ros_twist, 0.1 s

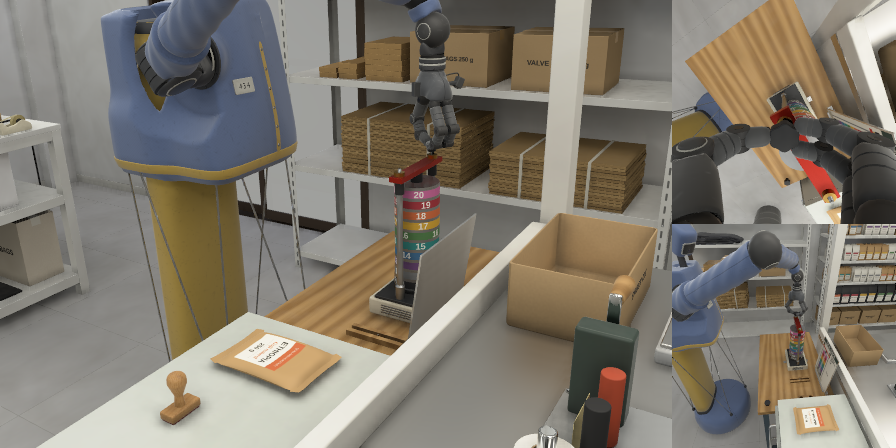R 716 -50 1138, 0 -1 -100, 83 -55 1, 24, tips 0 -26 158, 15 21 159, -15 20 159. Base. Camera 1410 -1474 1556, -53 77 -36, 83 55 -4

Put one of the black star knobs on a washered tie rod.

twist: {linear: {x: 0.007, y: 0.002, z: -0.002}, angular: {x: 0.00, y: 0.00, z: -1.78}}
gripper: {position: 0.009}
thumb: {thumb_x: 0.000, thumb_y: 0.000, thumb_z: 0.000}
index: {index_x: 0.000, index_y: 0.000, index_z: 0.000}
middle: {middle_x: 0.000, middle_y: 0.000, middle_z: 0.000}
cmd_vel: {linear: {x: 0.000, y: 0.000}, angular: {z: 0.00}}
